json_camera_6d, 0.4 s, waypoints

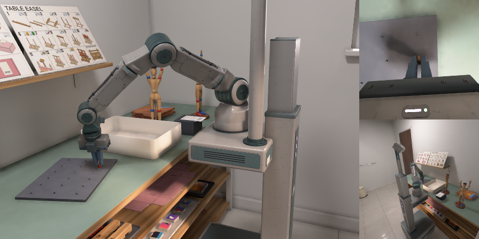R -321 169 1383, 7 87 50, 99 0 -14, 7. Base. Camera 564, -3 -96 -27
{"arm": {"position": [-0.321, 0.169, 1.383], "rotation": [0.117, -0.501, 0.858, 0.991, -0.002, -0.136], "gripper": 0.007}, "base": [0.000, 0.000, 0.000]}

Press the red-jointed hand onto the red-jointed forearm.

{"arm": {"position": [-0.321, 0.163, 1.382], "rotation": [0.117, -0.499, 0.858, 0.991, -0.002, -0.136], "gripper": 0.000}, "base": [0.000, 0.000, 0.000]}
